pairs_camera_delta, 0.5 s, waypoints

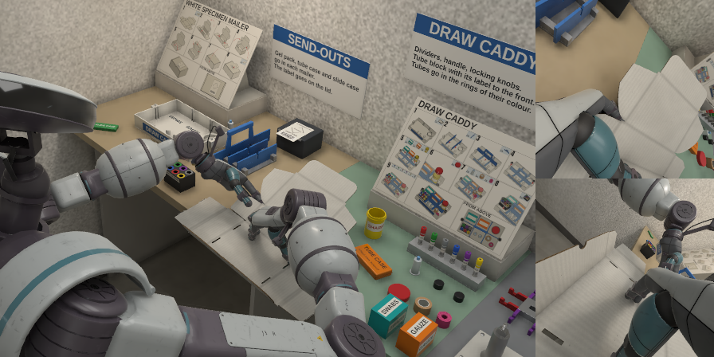R 10 183 1674, 9 70 71, -71 -45 54, 119, tips 21 -14 152, 30 127 155, 6 131 154. L -39 73 1754, 59 71 -39, -36 -20 -91, 84, tips 21 -6 153, 29 -113 155, 6 -110 154. Base. Camera 1963, 7 -83 -56

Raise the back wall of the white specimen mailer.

R: position x=-1 y=+14 z=+9 rotation rx=-0.6 ry=+0.3 rz=-0.1 thumb thumb_x=+0 thumb_y=+1 thumb_z=+0 index index_x=+0 index_y=+5 index_z=-2 middle middle_x=+0 middle_y=+0 middle_z=+1 | L: position x=+1 y=-1 z=+0 rotation rx=+0.3 ry=+0.3 rz=-0.5 grip=-2 thumb thumb_x=+0 thumb_y=-1 thumb_z=+0 index index_x=+2 index_y=+5 index_z=+0 middle middle_x=+0 middle_y=+1 middle_z=+0 | base forward=+0 left=+0 turn_left=+0.0
